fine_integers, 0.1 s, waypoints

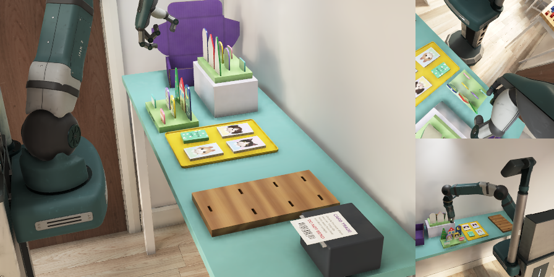R 401 436 230, 60 2 -80, -80 -3 -60, 33, tips 15 14 109, 15 80 110, 6 44 74. Base. Camera 86 -1108 714, 24 86 -45, 96 -28 -4
40089,43605,22975,-18797,18105,-6057,3315,1503,1375,10939,1535,7999,11004,646,4382,7409,0,0,0

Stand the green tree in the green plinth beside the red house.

39971,43369,22986,-18759,18221,-6112,3335,1444,1299,11015,1530,8016,11008,642,4372,7376,-2,0,5
